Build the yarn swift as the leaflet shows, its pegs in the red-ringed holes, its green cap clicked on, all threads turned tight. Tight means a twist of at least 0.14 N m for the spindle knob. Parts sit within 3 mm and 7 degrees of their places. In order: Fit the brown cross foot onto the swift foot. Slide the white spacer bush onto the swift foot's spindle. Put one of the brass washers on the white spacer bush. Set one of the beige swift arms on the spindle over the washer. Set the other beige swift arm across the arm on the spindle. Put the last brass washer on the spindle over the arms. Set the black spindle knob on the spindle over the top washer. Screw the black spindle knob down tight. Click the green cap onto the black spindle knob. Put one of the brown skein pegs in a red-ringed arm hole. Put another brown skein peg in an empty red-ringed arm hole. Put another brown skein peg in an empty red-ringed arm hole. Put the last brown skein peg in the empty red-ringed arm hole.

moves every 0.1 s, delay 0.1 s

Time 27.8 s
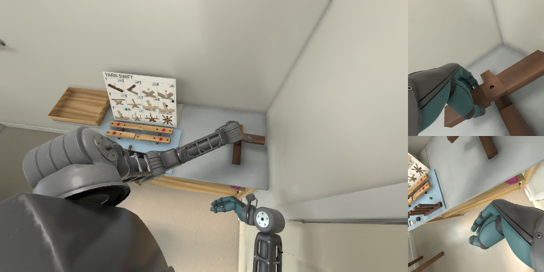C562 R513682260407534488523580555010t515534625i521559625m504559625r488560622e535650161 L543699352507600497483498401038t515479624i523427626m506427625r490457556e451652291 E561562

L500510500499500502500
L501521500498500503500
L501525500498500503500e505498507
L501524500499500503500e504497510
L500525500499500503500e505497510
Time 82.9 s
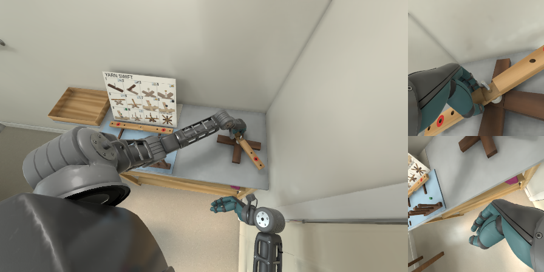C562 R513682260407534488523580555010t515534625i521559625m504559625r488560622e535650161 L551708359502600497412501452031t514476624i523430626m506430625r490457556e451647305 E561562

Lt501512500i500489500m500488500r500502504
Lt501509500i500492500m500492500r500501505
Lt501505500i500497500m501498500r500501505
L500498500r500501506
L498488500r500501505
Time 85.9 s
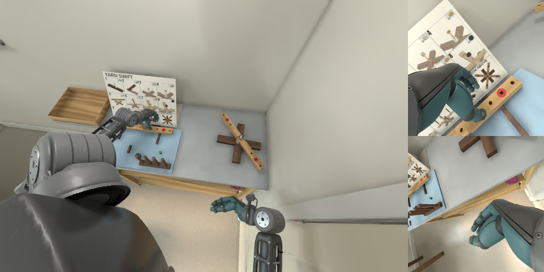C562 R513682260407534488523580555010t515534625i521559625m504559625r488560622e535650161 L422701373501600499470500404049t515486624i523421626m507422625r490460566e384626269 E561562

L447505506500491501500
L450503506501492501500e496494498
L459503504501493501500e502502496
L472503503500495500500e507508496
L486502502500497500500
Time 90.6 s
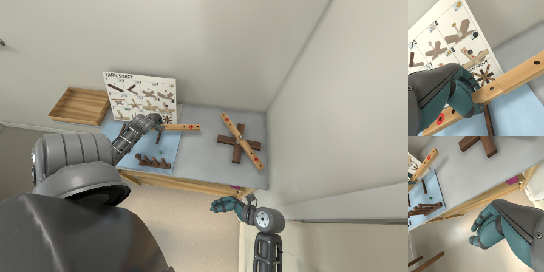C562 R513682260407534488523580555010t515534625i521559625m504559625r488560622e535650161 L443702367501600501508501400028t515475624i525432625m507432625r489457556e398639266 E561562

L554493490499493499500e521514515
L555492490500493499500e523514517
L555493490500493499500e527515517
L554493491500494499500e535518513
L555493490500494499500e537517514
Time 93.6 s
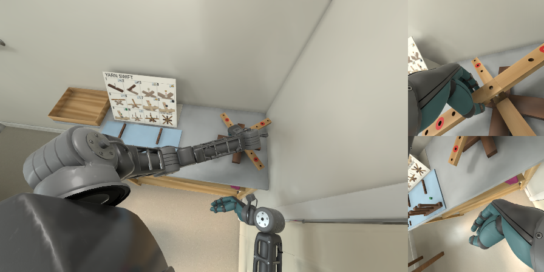C562 R513682260407534488523580555010t515534625i521559625m504559625r488560622e535650161 L546698347507600502544499410028t516475624i523432625m506433625r489457556e466648296 E561562

hold
hold
hold
L502508502494498503500
L504516502490497505500
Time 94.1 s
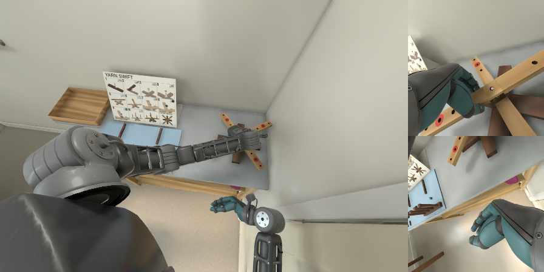C562 R513682260407534488523580555010t515534625i521559625m504559625r488560622e535650161 L546699347506600501544498410028t515475624i523432625m507432625r489457556e467647297 E561562

L504514502492498504500
L501508501497499501500
L498504500
L497502500
L498501501501500500500
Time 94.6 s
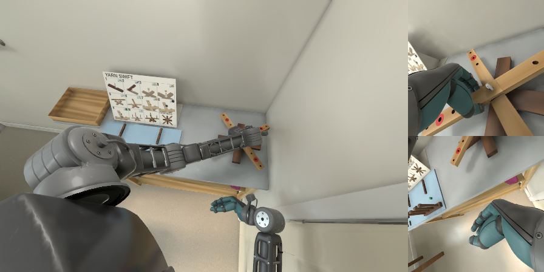C562 R513682260407534488523580555010t515534625i521559625m504559625r488560622e535650161 L546705347502600491547491412028t515475624i523432625m507432625r489457556e471646297 E561562

L498502501502500500500
L499504499504500499500
L500506498505500498500e493502502
L500506498505500497500e493501505
L500505499504500498500e495500505
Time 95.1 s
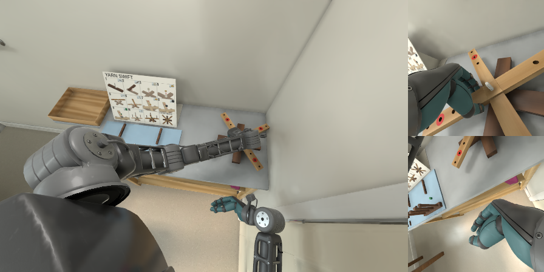C562 R513682260407534488523580555010t515534625i521559625m504559625r488560622e535650161 L546707347503600497547496412028t515475624i523432625m507432625r489457556e469646298 E561562

hold
hold
hold
Lt502479493i499511497m499511496
Lt500499500i500501500m500501500
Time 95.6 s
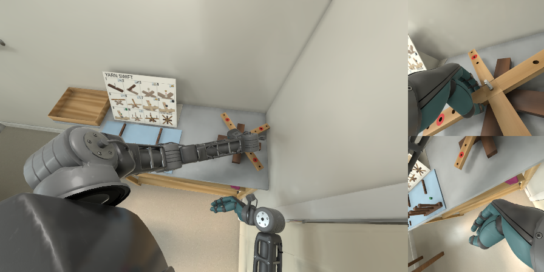C562 R513682260407534488523580555010t515534625i521559625m504559625r488560622e535650161 L546708347505600500547498412028t515475624i523432625m507432625r489457556e468646298 E561562

Lt500502500i500498500m500498500
Lt500503500i500496500m500496500
L500501500t500509500i500490500m500490500r500501502
Lt500509500i500490500m500490500r501502506
Lt500505500i500496500m499495500r501503507
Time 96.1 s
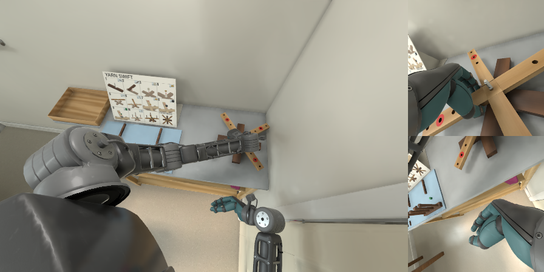C562 R513682260407534488523580555010t515534625i521559625m504559625r488560622e535650161 L546708347505600500547498412043t515482624i523424626m507424625r489458557e468646298 E561562

Lt501500500m499500500r500502506
L500496500t500498500r500500504
L500488500r500500503
L500480500
L500475500r500500501
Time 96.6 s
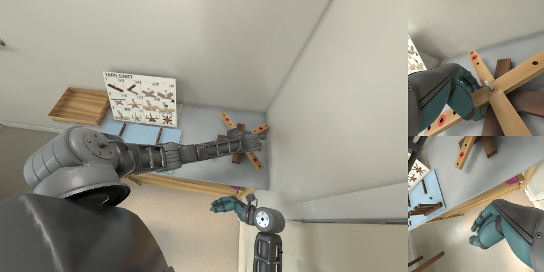C562 R513682260407534488523580555010t515534625i521559625m504559625r488560622e535650161 L546705347505600500547498412046t515484624i523423626m506422625r490460565e468646299 E561562

L500475500
L500479500
L501487500
L501495500
L500499500
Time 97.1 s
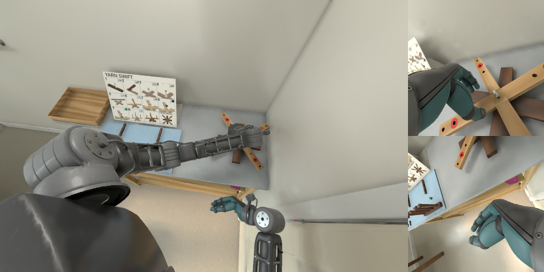C562 R513682260407534488523580555010t515534625i521559625m504559625r488560622e535650161 L546695347505600500546498411046t515484624i523423626m506422625r490460566e467646300 E561562

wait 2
Lt500501500i500499500m500501500
Lt500507501i499492501m499511495
Lt500517501i496481501m499526479
Lt500523499i494479499m500531460
Lt500521498i494482497m500519462
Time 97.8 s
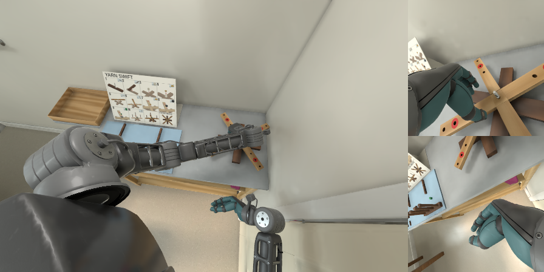C562 R513682260407534488523580555010t515534625i521559625m504559625r488560622e535650161 L546694347505600500547498412052t515491625i522413627m506437617r490460566e467646300 E561562

Li495490497m501507476
Lm501501489
Lm500501494
Lm500500496
Li500498499
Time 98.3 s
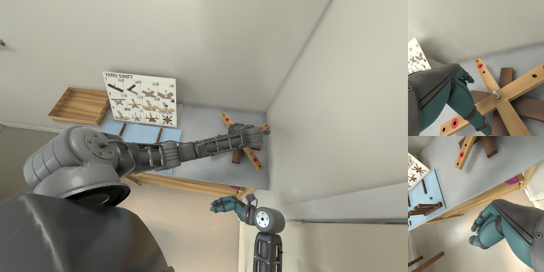C562 R513682260407534488523580555010t515534625i521559625m504559625r488560622e535650161 L546694347505600500547498412071t515512623i515397624m506456576r490460566e467646300 E561562

hold
hold
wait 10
L487501499500500499500t500487501i500507500
L472502498t500484500i500511500
L456505497500501498500t500486498i500511499e453508500
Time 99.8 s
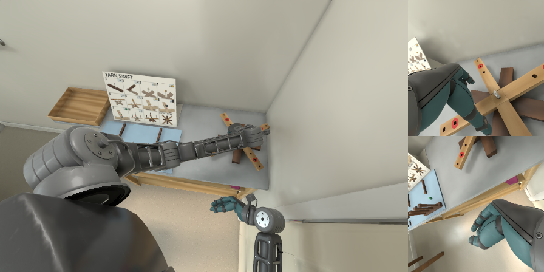C562 R513682260407534488523580555010t515534625i521559625m504559625r488560622e535650161 L545694347505600500546497411066t515509624i515400625m506456574r490460566e465647300 E561562

L449505496499501497500t500490492i500511489e443506499
L444505496499501497500t501488485i501512482e439503496
L443505496499500497500t501490486i501510485e439499493
L443505496500500497500t501489491i501509493e439494492
L443505496500501497500t500494496i500504498
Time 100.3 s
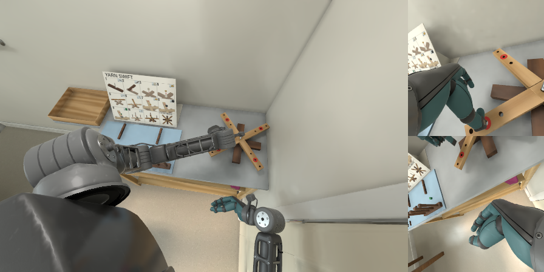C562 R513682260407534488523580555010t515534625i521559625m504559625r488560622e535650161 L515697345511599499545494411030t516485609i516423608m506456574r490460566e429648297 E561562

L443505496499501497500t501487496i502510497m500500498r500500498
L444505496499500497500t500499499i500503499m501500500r500499500
L444505496499500497500t500493498i501509497m500500498r500500498e445475486
L443505496499501497500t500504501i500500501m500500501r500500501e446470485
L443505496500501497500t500502501i499497502e449466482
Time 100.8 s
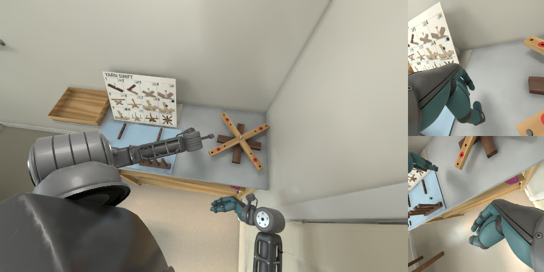C562 R513682260407534488523580555010t515534625i521559625m504559625r488560622e535650161 L488699343516599498544491410016t516475605i517432606m507456573r490459565e405640291 E561562

L443505495500500497500e454464479
L443505496499500497500e458462478
L443505496499501497500i500499500e463461477
L443505496500501497500
L444505496500500497500e478470460
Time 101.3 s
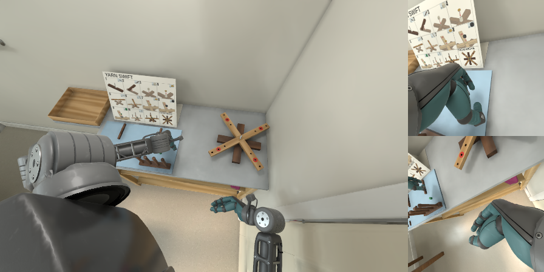C562 R513682260407534488523580555010t515534625i521559625m504559625r488560622e535650161 L458701341522598497542488410020t516477606i517429608m506456574r490460566e381621281 E561562

L444506496500500497500e487479449
L444506496500500497500e497488443
L443505496500501497500e507496439
L444504496500501497500e514501443
L444505496500500497500e515502455
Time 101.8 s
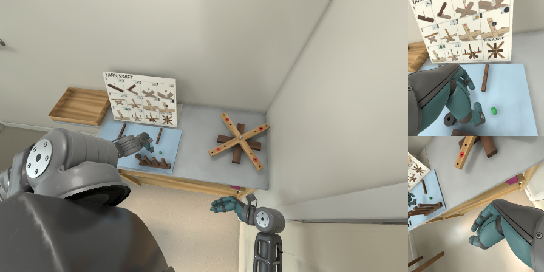C562 R513682260407534488522580555010t515534625i521559625m504559625r488560622e535650161 L428704339528596497540485409020t516477606i517429608m506456574r490460566e375610255 E561562

L444505497500500497500e512502469
L443505498500501497500e508501480
L443505497500501497500e505500488
L443505496500501497500e502499495
L444505496500500497500e499499501
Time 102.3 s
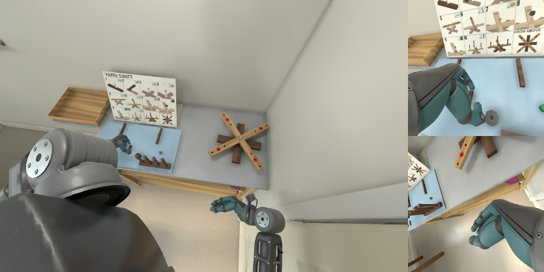C562 R513682260407534488523580555010t515534625i521559625m504559625r488560622e535650161 L395707337534594496538482409020t516477606i517429608m506456574r490460566e380610239 E561562

L443505496500500498500e497499506
L443505497499501498500e500507509
L444505497499501497500e504515511
L445506497500501497500
L443506496500501497500
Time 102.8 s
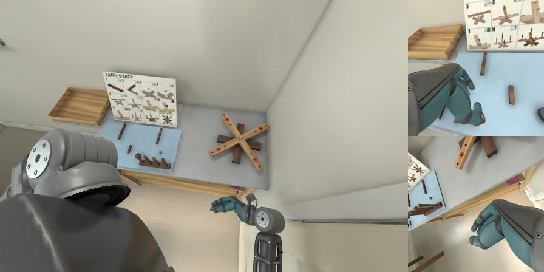C562 R513682260407534488523580555010t515534625i521559625m504559625r488560622e535650161 L368709335539592495536479409020t516477606i517429608m506456574r490460566e380613243 E561562

L442505496499501498500
L445504497499501498500
L448504497499501498500
L456503497
L467502497499500499500
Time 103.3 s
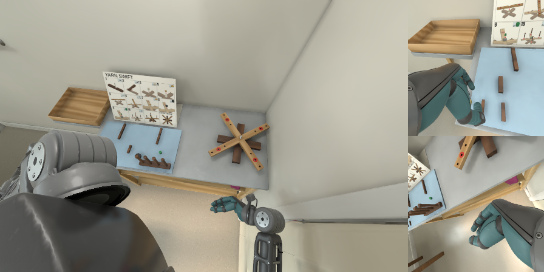C562 R513682260407534488523580555010t515534625i521559625m504559625r488560622e535650161 L339712333545589494533477408020t516477606i517429608m506456574r490460566e379619260 E561562

L481502497
hold
hold
hold
hold
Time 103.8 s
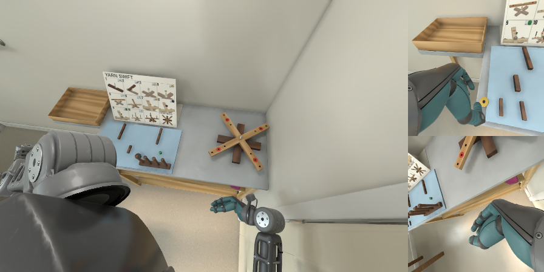C562 R513682260407534488523580555010t515534625i521559625m504559625r488560622e535650161 L330712333546589493532476408020t516477606i517429608m506456574r490460566e379619273 E561562

hold
L505512499t500499500i500502500
L510523499501500500500t501496499i501504499m500500499r500500499
L514526500t500498500i500502500m500501500r500501500
L511522500i500499500m500500501r500500501
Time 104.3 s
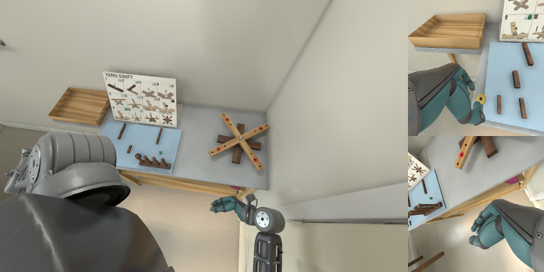C562 R513682260407534488523580555010t515534625i521559625m504559625r488560622e535650161 L334720333546589494532477408016t517475606i517432607m506457574r490460565e382623276 E561562

L506513499m500500501r500500501
Lt500501500i500499500
L500501500
hold
hold
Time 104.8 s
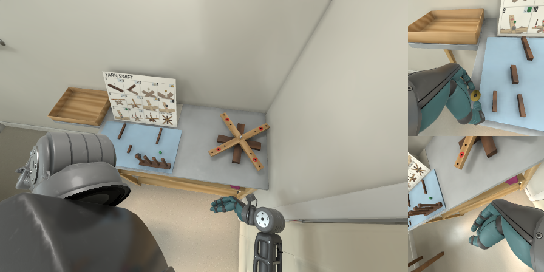C562 R513682260407534488523580555010t515534625i521559625m504559625r488560622e535650161 L335723332546589494533477408017t517476606i517430607m506457575r490460566e383624279 E561562

L500501500
L500502500
L501502501
hold
hold
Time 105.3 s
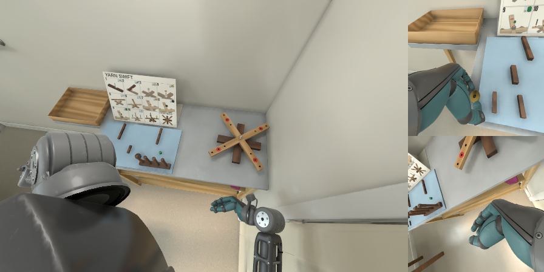C562 R513682260407534488523580555010t515534625i521559625m504559625r488560622e535650161 L336724333546589494533477408017t517476606i517430607m506457575r490460566e383624280 E561562

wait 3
L499501499
hold
Li499500501
hold
hold
Lt501495500i501505500
hold
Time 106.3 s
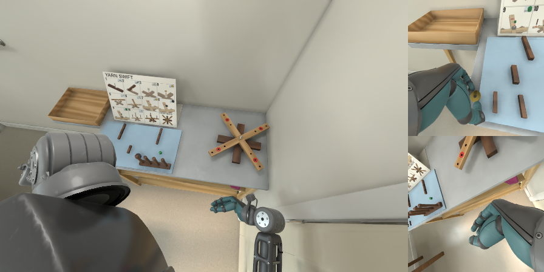C562 R513682260407534488523580555010t515534625i521559625m504559625r488560622e535650161 L335724333546589494532478408017t517476606i517431608m506457575r490460566e384624281 E561562

Li501505500
L501500500t500498500i500505500
Lt500501499i500501499m500500499r500500499
Lt500498498i500503498m500500497r500500497
hold
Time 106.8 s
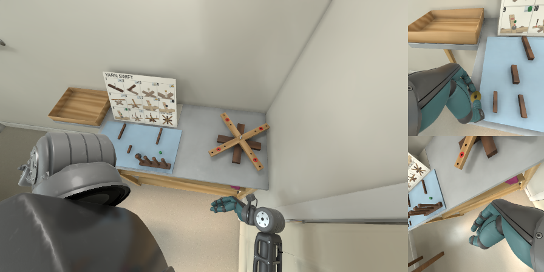C562 R513682260407534488523580555010t515534625i521559625m504559625r488560622e535650161 L335724333546589494532477408011t517473606i518436607m506457574r490460566e384624281 E561562

Lt500498500i500502500m500500497r500500497
L500496500m500500497r500500497
L500490500m500500497
L500485499t500498499i500503499r500499498
L501484500
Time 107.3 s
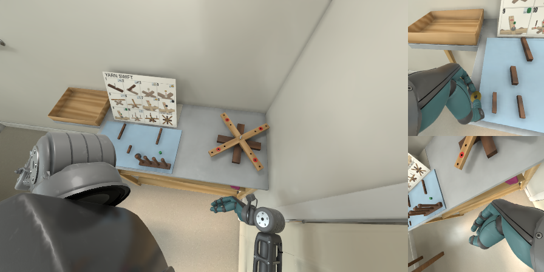C562 R513682260407534488523580555010t515534625i521559625m504559625r488560622e535650161 L335722333546589494533477408010t517471607i518436608m506456569r490460561e383624276 E561562

L501488500
hold
hold
L500499501
hold
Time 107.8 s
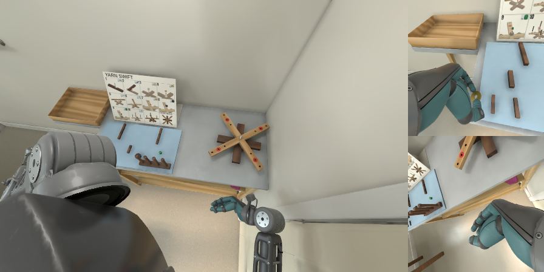C562 R513682260407534488523580555010t515534625i521559625m504559625r488560622e535650161 L335717332545589494533477408010t517471607i518436608m506457568r490459560e381622269 E561562

hold
hold
L512498501501501500500
L526494503501502501500
L540491502501504501500
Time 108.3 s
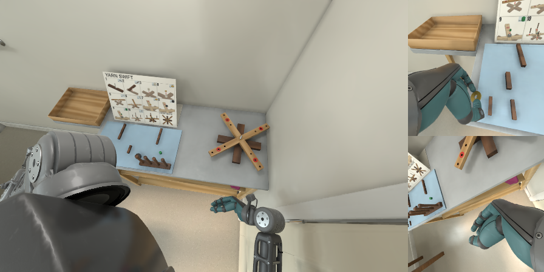C562 R513682260407534488522580555010t515534625i521559625m504559625r488560622e535650161 L340716333545589494531478408010t517471607i518436608m506457568r490459560e381622262 E561562

L549489504502505501500t500498499i501504499m500500499e501490459
L554487506502505501500t500497498i501505498m500499498r500499499
L555486506502504501500t500496498r500499498
L555486506502505501500i501506498m500500497r500499498
L555486505502505501500t500495497i501506497m500500497r500499498e504493480
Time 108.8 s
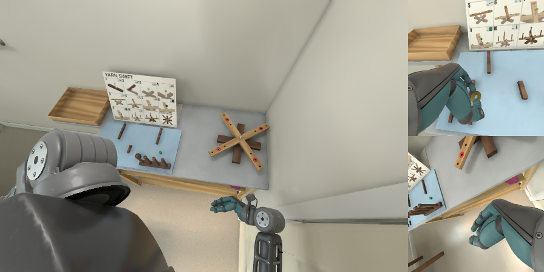C562 R513682260407534488522580555010t515534625i521559625m504559625r488560622e535650161 L367709335541591492524481405010t517471607i518436608m506456566r490458558e382616244 E561562

L555487506502505501500i501507497r500499498e505496483
L555488506502505502500m500499498e502495488
L555490506502505502500r500500499e499494494
L554491506502505501500e497494498
L555493505502505501500e500500500
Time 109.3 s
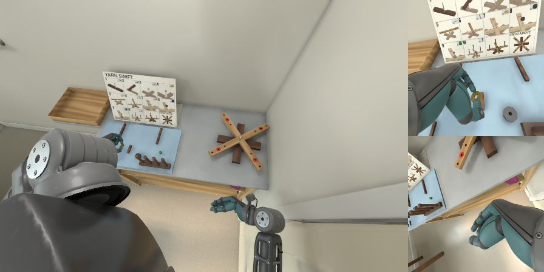C562 R513682260407534488523580555010t515534625i521559625m504559625r488560622e535650161 L396703338536593492516485402010t518471607i518436608m506455563r490457556e382613239 E561562

L555495505502505502500e503506502
L556496505502505501500e506511504
L556497506501505501500e509517505
L555497506501505502500e511520506
L555496505502505502500e512520508
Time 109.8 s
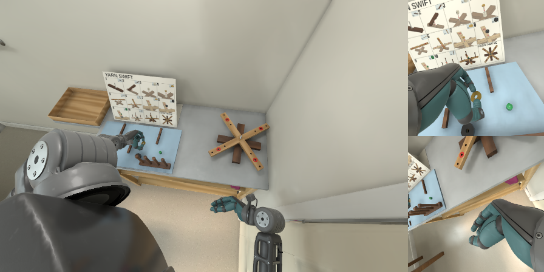C562 R513682260407534488523580555010t515534625i521559625m504559625r488560622e535650161 L425701341532594492508488401010t518471607i518436608m506455563r490457556e386620240 E561562

L555496505502506502500e515522509
L555497505502506502500e520526509
L556497506502505502500e524529509
L556496505502505502500e519525516
L555496505501505502500e508517528
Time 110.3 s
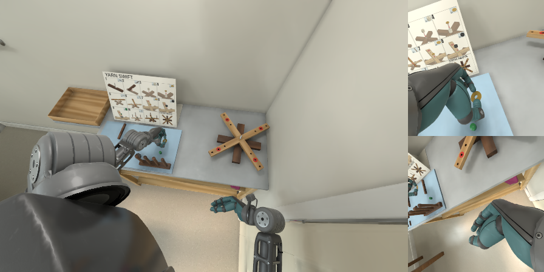C562 R513682260407534488523580555010t515534625i521559625m504559625r488560622e535650161 L455699344528596492499492400010t518471607i518436608m506455563r490457556e396633246 E561562

L554496505501505502500e500512539
L554497505502505502500e499510546
L554498504502505502500e507513544
L554497505502505502500e521519535
L555497505501505502500e532522527
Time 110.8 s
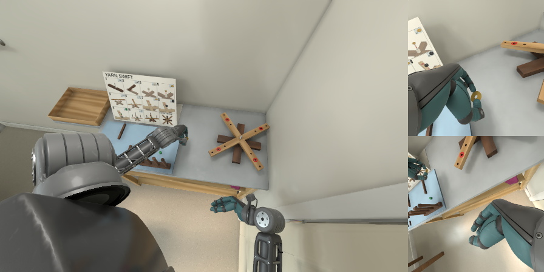C562 R513682260407534488523580555010t515534625i521559625m504559625r488560622e535650161 L484698347523597493490495401010t518471607i518436608m506455563r490457556e400641266 E561562

L556497505501505502500e537522525
L555496505502505502500
L555496505502505502500
L555496505502506502500
L555497505502506502500
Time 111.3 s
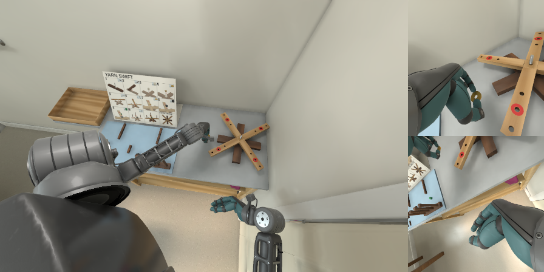C562 R513682260407534488523580555010t515534625i521559625m504559625r488560622e535650161 L513696349519598494481497402010t518471607i518436608m506455563r490457556e422651279 E561562

L554497505502505502500
L555497505502505502500e546504521
L555497505502505502500e547501521
L553497506502505502500e545497521
L550499504502504502500e541494522
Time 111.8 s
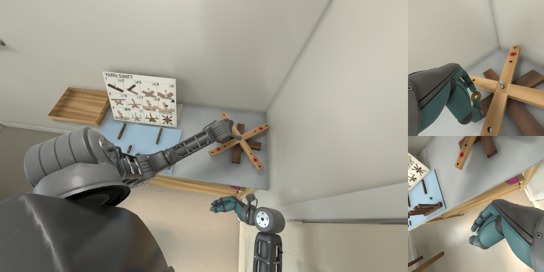C562 R513682260407534488523580555010t515534625i521559625m504559625r488560622e535650161 L539695352514599495473499404010t518471607i518436608m506455563r490457556e441653288 E561562

L540503504501503502500e531492522
L527506503501502501500e521494515
L513504501e510497506
L504502500500501500500e503499500
L500500500e500500499
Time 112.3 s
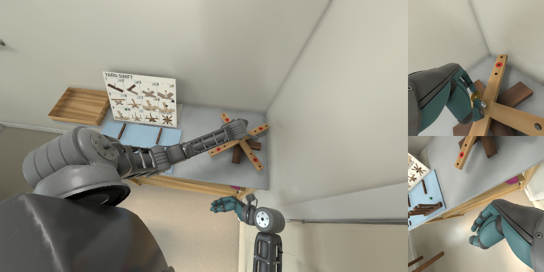C562 R513682260407534488523580555010t515534625i521559625m504559625r488560622e535650161 L555697353511599496468500405010t518471607i518436608m506455563r490457556e457650296 E561562

hold
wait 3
L500500501
Lt499496498i501507496
hold
hold
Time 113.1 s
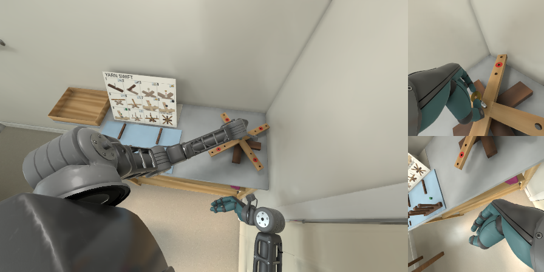C562 R513682260407534488523580555010t515534625i521559625m504559625r488560622e535650161 L555696354512599496468500405011t517471607i518437608m506455563r490457556e456650296 E561562

L500503495
L500506491
L500507493499500500500
L500506499
L500505503
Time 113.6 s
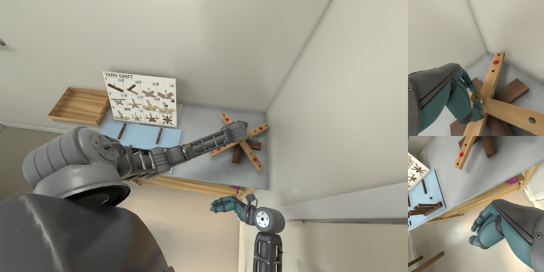C562 R513682260407534488523580555010t515534625i521559625m504559625r488560622e535650161 L555699351512599495468499405011t517471607i518437608m506455563r490457556e456650295 E561562

L499505503
L499504501
L500503500
hold
hold
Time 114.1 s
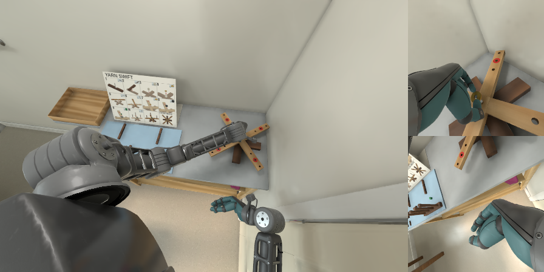C562 R513682260407534488523580555010t515534625i521559625m504559625r488560622e535650161 L555701352512599495468499405011t517471607i518437608m506455563r490457556e456650295 E561562

hold
L500509500
L501518500
L500520499
L500515499501500500500
L500508500
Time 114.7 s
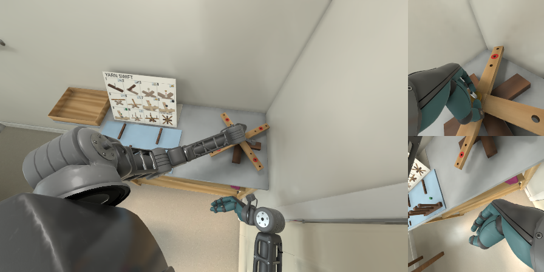C562 R513682260407534488523580555010t515534625i521559625m504559625r488560622e535650161 L555707352511599495468499405011t517471607i518437608m506455563r490457556e457650294 E561562

L500504500
hold
hold
Lt500496498i501505498
Lt500499499i500502499
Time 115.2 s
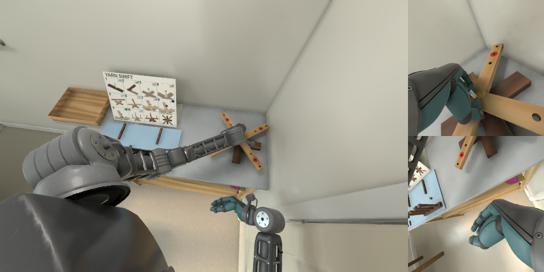C562 R513682260407534488523580555010t515534625i521559625m504559625r488560622e535650161 L555709352511599496468500405011t517471607i518437608m506455563r490457556e458650294 E561562

Lt500501500i500499500
Lt500504500i500497500
Lt499506501i499495500
Lt499506501i499495500m500501505r500502504
Lt500504500m500501506r500503506
